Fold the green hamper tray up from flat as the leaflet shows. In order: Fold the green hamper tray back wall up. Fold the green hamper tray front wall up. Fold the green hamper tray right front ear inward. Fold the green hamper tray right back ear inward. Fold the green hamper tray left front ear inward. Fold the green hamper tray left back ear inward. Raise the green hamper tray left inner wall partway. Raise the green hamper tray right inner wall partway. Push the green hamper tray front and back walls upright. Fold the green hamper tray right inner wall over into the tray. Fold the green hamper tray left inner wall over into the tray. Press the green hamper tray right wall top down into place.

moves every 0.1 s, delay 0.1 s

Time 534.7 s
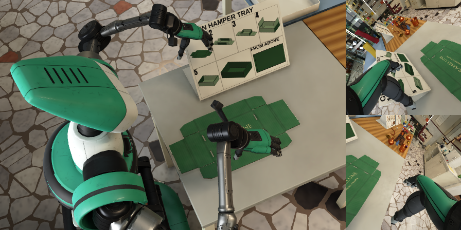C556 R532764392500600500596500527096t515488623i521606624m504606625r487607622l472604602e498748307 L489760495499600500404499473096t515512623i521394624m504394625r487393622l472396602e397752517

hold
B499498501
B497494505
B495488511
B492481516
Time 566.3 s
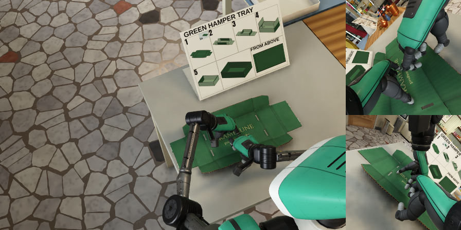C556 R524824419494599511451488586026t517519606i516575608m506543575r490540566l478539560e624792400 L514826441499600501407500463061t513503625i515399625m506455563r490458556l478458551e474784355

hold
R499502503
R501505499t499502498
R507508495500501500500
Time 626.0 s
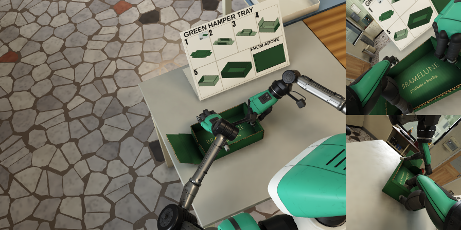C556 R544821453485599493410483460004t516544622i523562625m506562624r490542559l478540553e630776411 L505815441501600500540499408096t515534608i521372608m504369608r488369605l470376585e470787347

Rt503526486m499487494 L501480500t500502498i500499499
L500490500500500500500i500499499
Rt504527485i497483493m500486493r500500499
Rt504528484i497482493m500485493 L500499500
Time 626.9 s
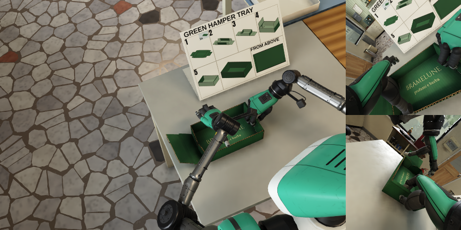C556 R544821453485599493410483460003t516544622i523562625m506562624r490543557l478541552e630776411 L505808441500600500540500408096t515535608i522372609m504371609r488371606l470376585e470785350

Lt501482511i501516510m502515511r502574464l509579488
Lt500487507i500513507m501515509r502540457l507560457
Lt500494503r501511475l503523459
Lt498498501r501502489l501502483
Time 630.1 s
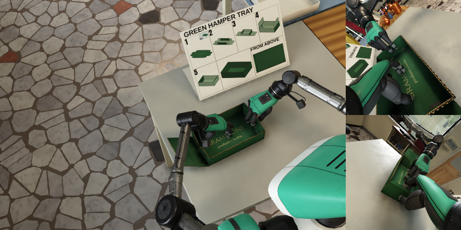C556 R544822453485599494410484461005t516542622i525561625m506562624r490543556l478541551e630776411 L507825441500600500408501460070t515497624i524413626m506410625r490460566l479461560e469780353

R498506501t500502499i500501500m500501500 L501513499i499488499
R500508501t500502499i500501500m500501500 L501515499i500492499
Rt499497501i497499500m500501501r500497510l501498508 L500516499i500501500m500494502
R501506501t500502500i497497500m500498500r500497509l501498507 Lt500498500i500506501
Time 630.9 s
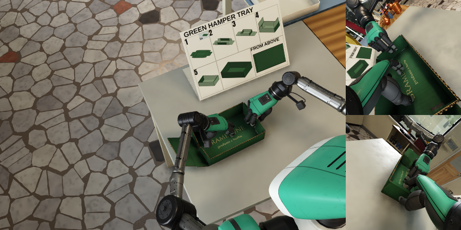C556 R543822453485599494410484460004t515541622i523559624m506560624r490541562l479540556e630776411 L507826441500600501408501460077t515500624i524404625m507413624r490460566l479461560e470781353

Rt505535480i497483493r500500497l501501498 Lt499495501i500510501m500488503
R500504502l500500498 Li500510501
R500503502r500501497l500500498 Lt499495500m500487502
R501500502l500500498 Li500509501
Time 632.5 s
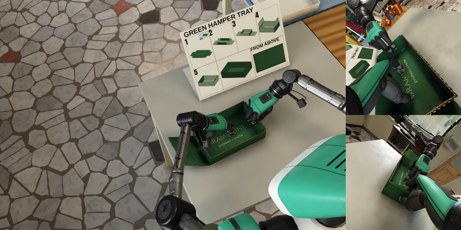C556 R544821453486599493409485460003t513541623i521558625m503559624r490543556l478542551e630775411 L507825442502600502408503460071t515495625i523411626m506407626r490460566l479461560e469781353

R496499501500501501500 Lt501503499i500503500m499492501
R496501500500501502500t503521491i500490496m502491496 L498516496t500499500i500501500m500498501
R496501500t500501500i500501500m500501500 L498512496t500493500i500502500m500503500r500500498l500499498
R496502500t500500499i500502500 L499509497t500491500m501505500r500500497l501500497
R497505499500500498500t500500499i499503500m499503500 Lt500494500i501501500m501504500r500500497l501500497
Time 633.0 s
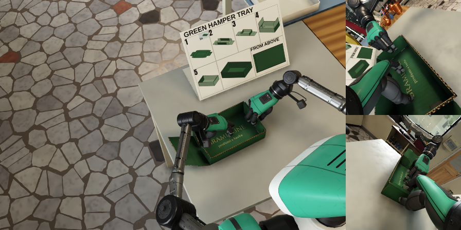C556 R544821453484599494409483461005t514538624i521558625m503559625r490543556l478542551e630776411 L507825442501600501408501460071t515495625i523412626m505407625r490460566l479461559e469781353

R499511499500500497500 L498509497t501500500i501500500m501504500r500500497l501500498
R500514499500500497500 Lt500503500i501499500r500500497l500499498
R500514499500500497500t499505499 Lt500504500m501503500r500499498
Rt501502500i503501500m502500500r500497510l501497509 Lt500503500i501499500m500502500
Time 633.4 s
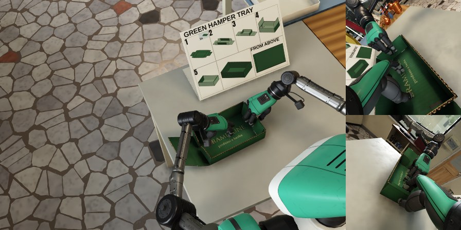C556 R543822453486599494409485461013t514534624i520561625m502562625r490543556l478542551e629776411 L507825441500600500408500460066t515491625i522412625m506408625r490460562l479460556e470780353

R501511498t502506499i503499500m504499500l501497508 Lt500505500i502498501m500501501r500500505l500500503
Rt502511497i502497499m503497499r500499505l501499504
Rt502512496i500495498r500501499l501501498 Li503498500
Rt502509497i500497499m500498499r500501497 L499509498l500500502
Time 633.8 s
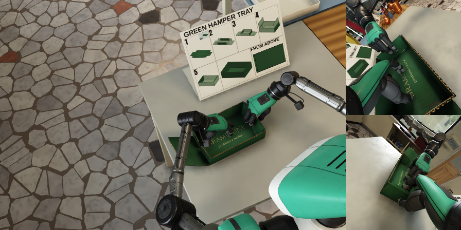C556 R543822453486599496409486461012t514534624i523561625m506562625r490541561l479540557e629776411 L507825441500600500408500460072t515496625i522411626m506408625r490460566l479460558e470780353

R500511498t502507498i500499500l500500498 Li503497500
Rt503515495i500497499m500497498r500500498l500500498 Li502498500m501502501
Rt504529488i499490497m500491496r500500499 Ll501501501
Rt507542477i498483493m499485492l500501498
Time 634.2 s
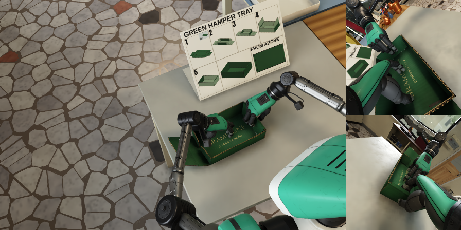C556 R542823453487599496409486461011t515534624i523559624m506560624r490542559l478540554e629776411 L507825441500600500408500460073t515497625i524409626m506408625r490460566l478460559e469780353

R501510498r500500498l500501498
Rt507542476m500490495r500500498 Lm501503501
Rr500500498l500501498 Li500499500
Rt504527488i498493497m500494497r500500499l500500499
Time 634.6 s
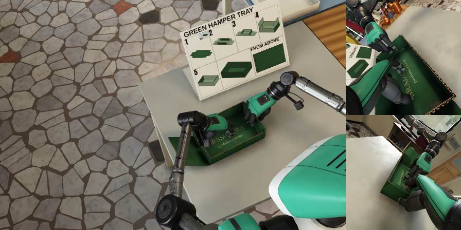C556 R543823454487599496409487460004t515536624i524554623m505556622r490544558l478541552e629776411 L507825441500600501408500460073t515497625i525409625m506409625r490460566l479461560e469780353

Rt501504498i499499499m499498499r500499501l500500501
Rt500499500i500501500m499500500r500499501
R500512498i501500500 Li499498500
R501513498i500499500
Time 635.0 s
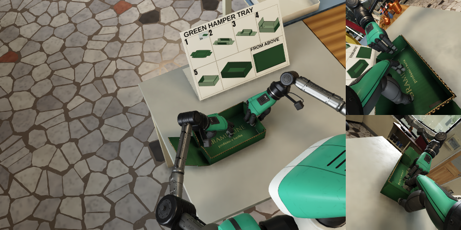C556 R543823453487599496409486461008t515534624i523556623m506557622r490544557l478541552e629776411 L507825441500600501408500460073t515497625i525409625m506409625r490460566l479461560e469780353

hold
Rm499499499 Lm502503501
Rt500504499 Li499499500
Rr500500502
R502513498t500505499 Lm502504501
R501514498i500498499
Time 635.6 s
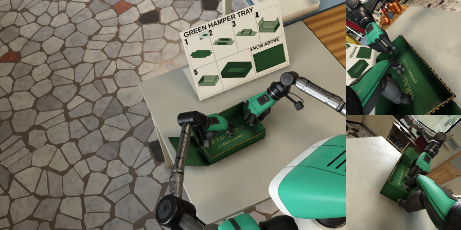C556 R542823453486599496409485461008t515533624i524556623m505557622r490544557l478541553e629776411 L507825441500600501408500460073t515497625i524408626m506409625r490460566l479461560e470780353

R501515498t500505499m500498499 Li500500499
Rt500506499r500500503
Lm502503501
Rt501507498 Li500501501
hold
R501513498t501507498
R501509499m500497499r500500503e499498502
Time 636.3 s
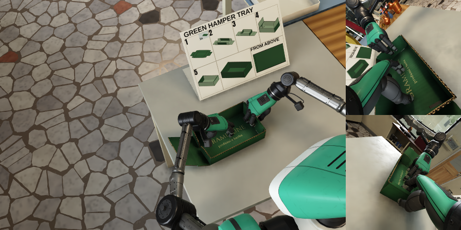C556 R542823453485599496409485461008t515534624i524556623m505557622r490544557l478542553e629777411 L507825441500600501408500460073t515497625i524409625m506410625r490460566l479461560e470780353

R501505500t501514496i499500500m501500501r500497509l501498506
Rt503528489i498493498m501494498r500497505l501498504
Rt506540479i497485494m500487493r500499500l501500501
Ri497484492m500485491l501501498 Li500501500
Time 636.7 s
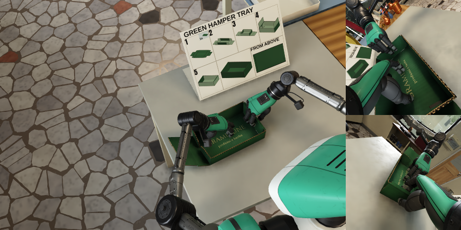C556 R543822454486599496409486461007t515536624i523557624m505558623r490541562l478540557e629775412 L507825441500600501408500460073t515497625i524409626m507410625r490460566l479461560e469781353

Rt506539478i497484493m500485492r500501497l501501498 Lm500501502
Rl500501498
Rr500501497l500500498
Rl500500498
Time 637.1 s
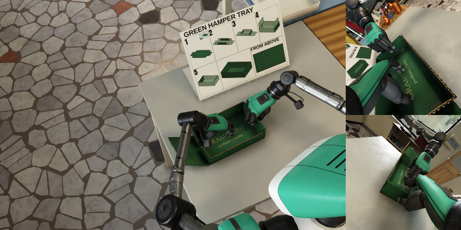C556 R543822454487599496409486461003t516537624i525555624m509556622r490543560l479541554e629775412 L507825441500600501408500460072t515497625i524409626m507410625r490460566l479461560e469781353

Rm496485492r500501498l500501498 Lm500500501
hold
hold
R500510498r500500499l500500499
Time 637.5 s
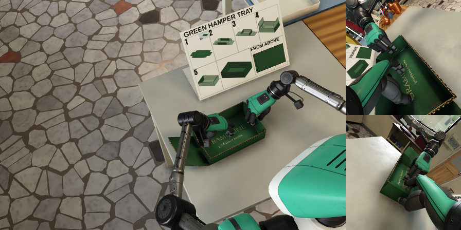C556 R543822454487599495409486461003t516537624i526555624m506556623r490544557l478542552e629775412 L507825441500600501408500460072t515497625i523410626m507410625r490460566l479461560e469781353

R500512498t504530486i496488495m499488494
R500513498t501511496i498496498m500496498 Lm500499502
Rt500499500i500501500m501500500r500500501l500500501 Li501500500
R501515499m501501500r500500501
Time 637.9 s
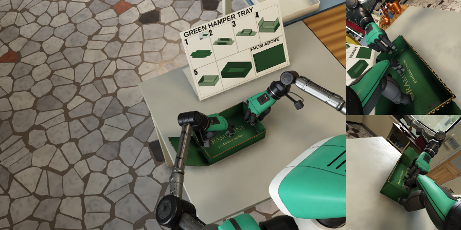C556 R543823454487599495409486461005t516536624i525555624m505556623r490544556l478542551e629775412 L507825441500600501408500460072t515497625i523409626m506410625r490460566l479461560e469781353

R501516499t500501500r500500501 Lm500499501
Ri499503501m500504502r500496510l501497508
Rt500508499i498501501m500501502r500496509l501497507 Li499500500
Rt501513497i498498500m500498500r500498505l501499503
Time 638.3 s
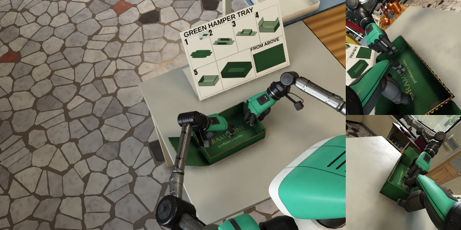C556 R542823454486599496409485461010t515533625i525557624m506559624r490541559l478540556e629776412 L507825441500600501408500460073t515497625i524409626m506409625r490460566l479461560e469781353

Rt501515495i498495498m500495498r500502500l501501498
R501515499t501512496i499497499m500497499r500501499
R503509499498497496500t500507497i499500499m500500499r500500501l501500500
R504501499498495496500t500502499i500503501m500502501r500500502l500500502
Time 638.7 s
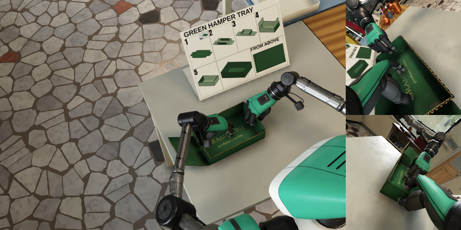C556 R543823454486599497409486460006t515536624i523556624m506557624r490542559l479540556e629776412 L507825441500600501408500460073t515497625i524409626m506409625r490460566l479461560e469781353

R503495499498496496500t500491500i500510501m500509501r500497504
R502490499499498496500t500494501i501504501m500504501r500498504l500500502 L498505498
R501484499500499497500t500490500i500507500m500507500 L499488496499498502500
R500478500501500497500t500497500i500502500m500502500r500500502 L500468494499496500500t500501500i500499500m501498501e487490495
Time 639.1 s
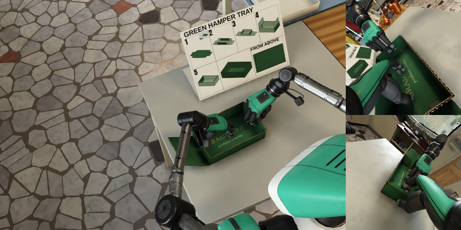C556 R544818454491599495411490456020t515529624i524564626m506565625r490539564l478540559e628773413 L507824440499600500409499460073t515497625i523409626m506408626r490460566l479461560e468781353

R496470498501500497500t500493500i500507500m500507500l500499501 L497452494501496497500m500499500
R491466495501500497500t500498500i500502500m500502500r500501501 L492451493501498495500t500503500i500497500m500498499
R479475492501500497500t500494500i500507500m500506500r500501501 L488453493502499494500i500498500
R467488490501500496500t500498500i500502500m500502500 L483457492502499494500t500504500i500497500m500497499
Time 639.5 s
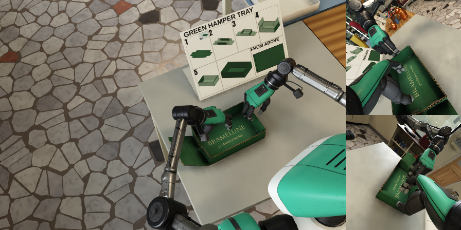C556 R541807453495600497410494456030t515525624i524569625m506569625r490540565l478539560e628769415 L505806438504600502410505456077t515499625i523407626m507407626r490460566l479461560e464776351

R462500489501500495500t500493500i500507500m500507500e472493506 L473466488502500494500t500504500i500496500m500496500
R465509489502500495500t500498500i500502500m500502500 L464474483502500493500
R476523492502500497500t500493500i500506500m500506500 L459481479502500493500t500505500i500495500m500495500
R486535495502500498500t500489500i500510500m500510500 L458485479503500493500t500503500i500497500m500497500
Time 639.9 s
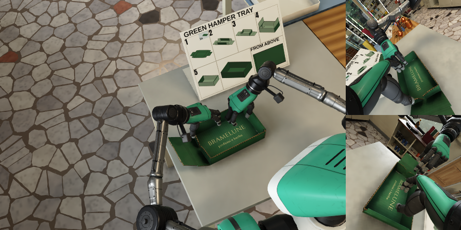C556 R526810448502600500410501456042t515519624i524576626m506576625r490540566l478539560e615767417 L491791430514599507411516456088t515505625i524402626m507402625r490460566l479461560e455773341

R495543498t500484500i500515500m500515500 L458495479503500493500t500504500i500496500m500496500
R499544500 L457505480503500492500t500503499i500497500m500496500
R500535500500500500500 L457514479503500491500e490502473
R500523500 L457519479503500491500t500502500i500498500m500497500
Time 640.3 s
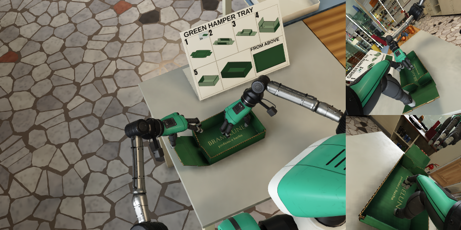C556 R525825447503600501410503456071t515504624i524590626m506590625r490540566l478539560e612772414 L476791423524596512414527458096t515509624i524397625m507397626r490460566l479461560e451774332

R500512500 L457521479503500491500
L457522479503500491500t500503499i500497499m500498500
R501508500m500502501 L456523480503500491500
Ri500501500 L459521482503500492500m500498500
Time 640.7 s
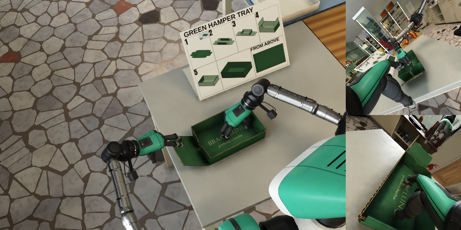C556 R524828447501600500410501456072t515503624i524590625m507589625r490540566l478539560e611774413 L459799413537591518418541459096t515511623i524394624m507395626r490460566l479461560e449775323

Rm499503501 L475513489502500495500
L491505497
Rt500501500i500502500m499504501
hold
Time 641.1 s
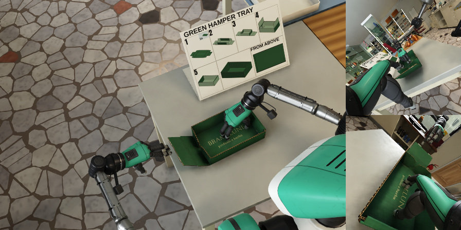C556 R524828447501600500410501456072t515502624i524590625m506589625r490540566l478539560e612774413 L450803408542588521421547461096t515512623i524394624m507393626r490460566l479461560e450776322

hold
Rm499504501
hold
Rm499505502 L499501502
Ri500502500
hold
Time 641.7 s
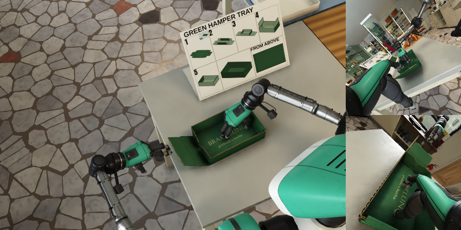C556 R524828447501600500410501456072t515503624i524590625m506589625r490540566l478539560e612774413 L450803409542588521421547461096t515512623i524394624m507393626r490460566l479461560e450776322

Rm499506502
hold
Rm499507502 L503502503t500494501i500505501m500505499
Ri500499500 L510504504
Rt500501501m499508502 L513515505t500492501i500506501m500505500
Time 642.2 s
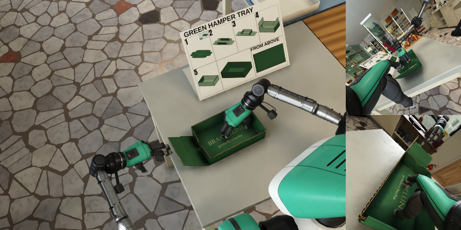C556 R524828447500600501410501456073t515503624i524592625m506589625r490540566l478539560e612774413 L452804410542588521421547461094t515507624i524399625m507398625r490460566l479461560e450777322

L510532504i500505500m500506501
L509533505t500494501i500505500m500506501
Rm499508501 L512516507500501500500t500495500i500504500m500505500e503504502
Rt500501500i500498500m500502500 L516502509t500490500i500508500m500508500
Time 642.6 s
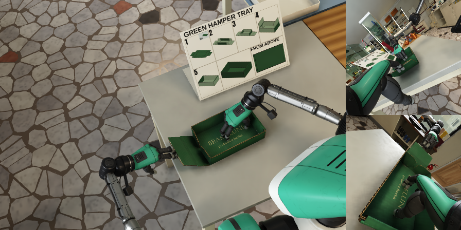C556 R524827447501600501410501456072t515503625i524591625m506589625r490540566l478539560e612774413 L456814411542588521421547461082t515501625i523405626m507404626r490460566l479461560e452780323

Rt500506500i500496500m500498500r500500498l501500498 L521500510t500489500i500511500m500512500
Rt501511500i500494500m500495500r500500497 L526502511t500489500i500511500m499512500
Rm500497500r500500497l501501497 L529501513t500496500i500504500m499505501
Rt500507500i500501501m500501501r500500497 L532498515t500497500i500504500m500501501
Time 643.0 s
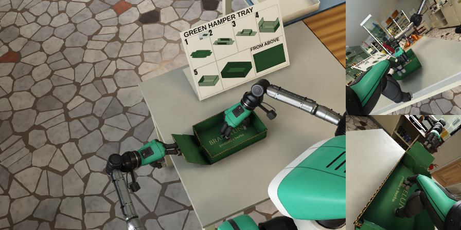C556 R524827447501600501410502456062t515507625i523583625m506584625r490540564l479539558e611774414 L463810415544587523422550462055t515489625i523417626m506421624r490460566l479461560e453781323

Rt500502500i500505501m500503501r500500497l501500498 L536495516t500497500i500502500m500499501l500500499
Rt500499499i500506500m500504500r500500497l500500498 L536492517t501488499i500506500m500506500r500500497l500500498
Rt500497500i500506500r500501498 L533490516t501479497i499511499m500511498l500500497
Rt500496500m500503500r500501500 L529495514t500503500i501500500m500499501r500500501l500500501
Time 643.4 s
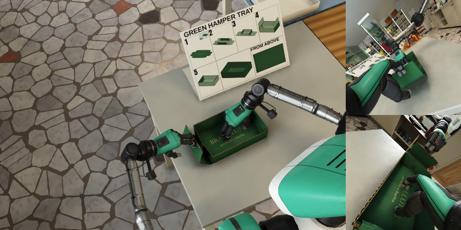C556 R525827447501600500410501456060t516511624i524584625m506587625r490540560l479540555e612774414 L477807422543588520421547462044t515481624i523421626m506423625r490460565l479461558e455783326

Rt500495500l500500501 L526498512i501496500r500500502
Ri500506500r500500502 L522503511m500491501e504502506
Rt500496500m500502500r500500502l500500502 L519508510500500501500m500495500
Rr500500502 L515513508499500503500t500501500i500498500m500499500
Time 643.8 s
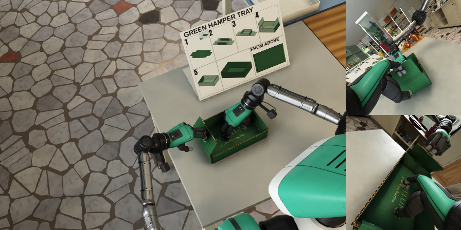C556 R525827447501600500410501456064t515507625i524584625m506588625r490541561l479540556e612774414 L487806427542589520420547461052t515486624i524421625m506419625r490460566l479461560e457784330

Ri500506500r500500502l500500502 L512517506497500506500m500501500
L509518505496500510500t500496500i500503500m500505500
Rt500498500 L506518504494500513500
Rr500500501 L503514502495500512500m500505500
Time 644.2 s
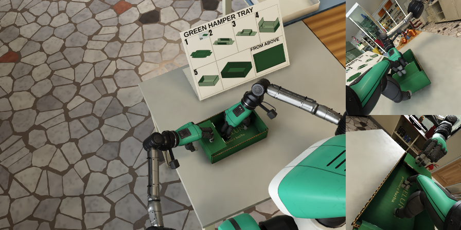C556 R525827447501600500410501456065t515506625i524584625m506589625r491541563l478540558e612774414 L492813429533593516416536460049t515485624i524421625m506420625r490460566l479461560e458785332

Lt500497500m500501500
Lt500494499i499502500m500502500r500500498l500500498
L499503500499500501500r500500497l500500497
L499503501r500500497
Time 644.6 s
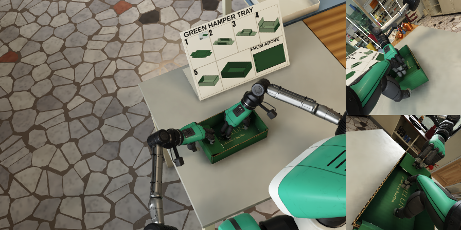C556 R525827447501600500410501456066t515505625i524584625m506589625r491541564l478540558e611774414 L492815429525596513414528458042t515480624i524423625m506422625r490460565l479461559e458783334

Lt500504500i500501500m500502500r500500502l500500502
L500504502t500502501m500500501
L503505505499500502500t500495500i500503500m500503500r500500501l500500501
L505507507498500504500r500499498l501500499
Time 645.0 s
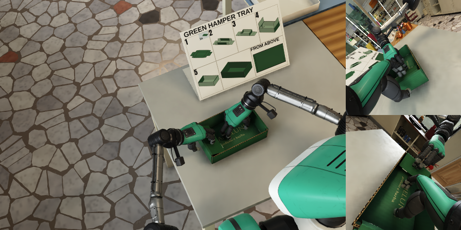C556 R525827447501600500410501456066t515505625i524584625m506589625r491541564l478540558e611774414 L493815429525596512413527458043t515480624i523424625m506422625r490460566l478461560e458783334

L504508506497500505500m500503499l501500498
L501509502497500504500
L496509497498500504500r500500499l500499499
L494508495498500504500
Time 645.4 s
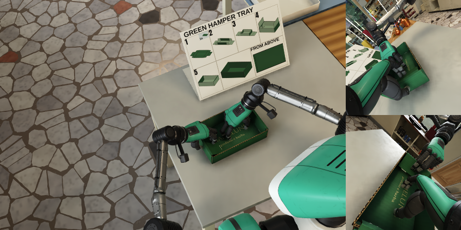C556 R525827447501600500410501456066t515505625i524584625m506589625r491541564l478540558e611774414 L494818431519598509412521457034t515474624i523425625m506425624r490459564l479461558e459783337

hold
hold
Lt500497500i500505500m500504500
hold
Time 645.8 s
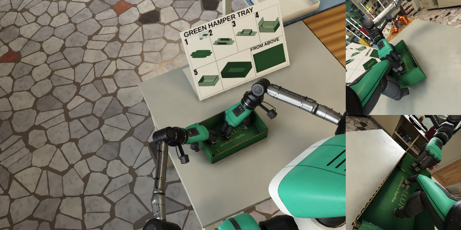C556 R525827447501600500410501456066t515505625i524584625m506589625r491541564l478540558e612774414 L493819429516598507411518457034t515474624i523425625m506424625r490459563l479460557e459783337

hold
Lt500497499i500505499m500504499
Lt500497499i500506499m500504499
Lt500496499i500506499m500505499r500500499l500500499
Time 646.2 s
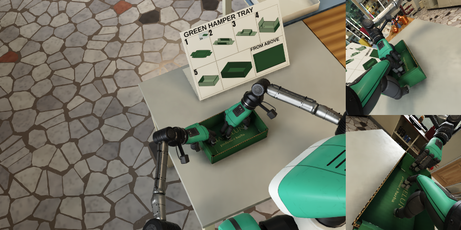C556 R525827447501600500410501456066t515505625i524584625m506589625r491541564l478540558e611774414 L493819429516598507411518457028t515470623i523427625m506427625r490459563l479460557e459783337

Lt500496499
Lt500495499i500506499m500505499
Lt500495499i500506499
Lt501494499i499507499m500505499r500500499
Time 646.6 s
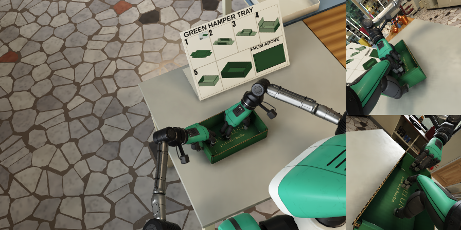C556 R524827447501600500410501456067t515505625i524584625m506590625r491541564l478540558e611774414 L493819429516598507411517457021t516466622i524430625m506430624r490459562l479460556e459783337

Lt501493498i499507499m500506499l500500499
Lt501492498i499507499m500506499
L499500500t501491497i500508498m500506498
Lt501489497i500508498m500506498r500499499
